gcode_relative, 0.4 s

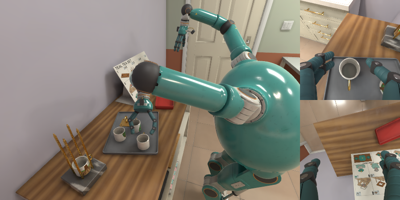R 494 -353 314, 14 0 -99, 0 100 0, 126, tips 0 -75 146, 12 74 147, -12 74 147. L 403 341 105, -32 67 -67, 90 43 0, 68, tips 0 44 146, 12 -42 147, -12 -42 147. Base. Camera 102 743 574, 45 -72 -53, -86 -50 -5

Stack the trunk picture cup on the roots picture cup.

T2 G91 G1 X-2.3 Y-3.1 Z-2.4 A0.0 B0.0 C0.4 S68.6
